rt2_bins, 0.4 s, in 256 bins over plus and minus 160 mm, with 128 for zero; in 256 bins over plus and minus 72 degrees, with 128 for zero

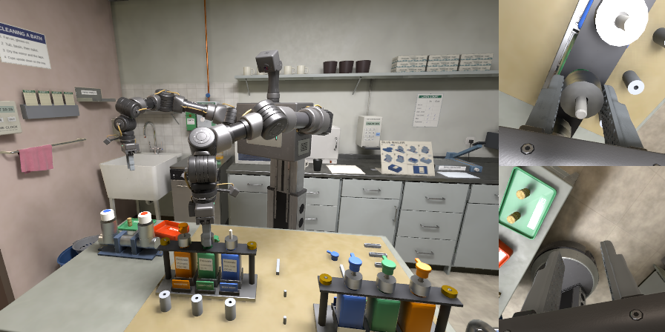R 578 -469 253, 0 1 -100, -25 -97 -1, 38. L 694 206 172, -2 0 -100, 69 72 -2, 37. Base. Camera 1114 702 553, -75 -61 -25, -63 78 0

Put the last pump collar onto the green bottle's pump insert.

0 128 128 128 128 128 128 168 128 128 129 126 127 48 253 128 128 128
